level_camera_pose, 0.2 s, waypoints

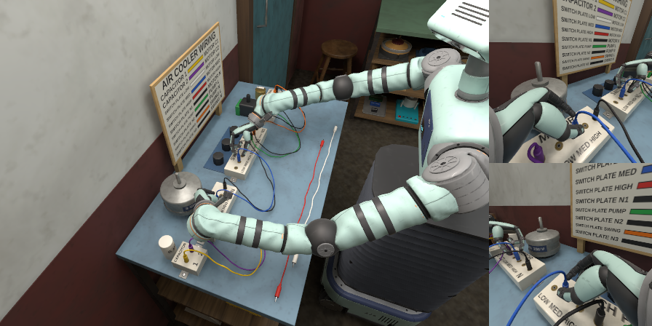R -33 743 732, -6 70 -71, -100 0 9, 9, tips 13 24 104, 13 54 105, 6 37 62. L -104 743 545, 43 70 57, 80 0 -60, 9, tips 13 -24 105, 13 -55 106, 5 -37 59. Base. Camera 1581, -1 74 68, 100 2 0
R492686433494570429400500509009t500500500i500500500m500500500 L474686386543570557580500440009t500500500i500500500m500500500 B500500500

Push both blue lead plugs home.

R491686433494570429400500509002t500505500i500495500 L474686386543570557580500440001t499494500i500506500m500500503
